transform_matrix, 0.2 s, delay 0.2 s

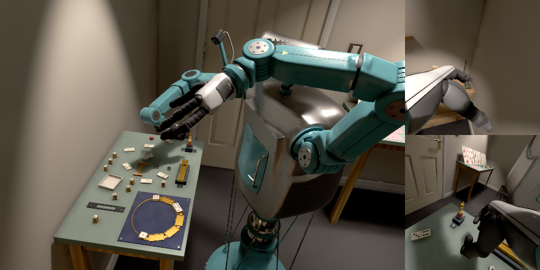R 351 -366 101, -7 -39 -92, -98 19 0, 20, tips 17 22 106, 17 71 108, 6 44 74. L 493 276 583, 77 -25 -59, -33 -94 -3, 96, tips 15 12 123, 21 -106 124, 4 -106 125. Base. Camera 584 786 863, -26 -81 -52, -96 25 9
right matrix: -0.173 -0.982 -0.072 0.351 -0.902 0.187 -0.390 -0.366 0.397 -0.003 -0.918 0.101; gripper: 0.020; thumb: 0.017 0.022 0.106; index: 0.017 0.071 0.108; middle: 0.006 0.044 0.074
left matrix: 0.547 -0.328 0.770 0.493 -0.213 -0.944 -0.252 0.276 0.810 -0.026 -0.586 0.583; gripper: 0.096; thumb: 0.015 0.012 0.123; index: 0.021 -0.106 0.124; middle: 0.004 -0.106 0.125
base: 0.000 0.000 0.000

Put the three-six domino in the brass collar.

right matrix: 0.405 -0.897 0.179 0.340 -0.825 -0.443 -0.353 -0.454 0.395 -0.004 -0.919 0.084; thumb: 0.017 0.023 0.106; index: 0.017 0.071 0.107; middle: 0.006 0.044 0.073
left matrix: 0.547 -0.328 0.770 0.493 -0.213 -0.944 -0.252 0.276 0.809 -0.026 -0.587 0.583
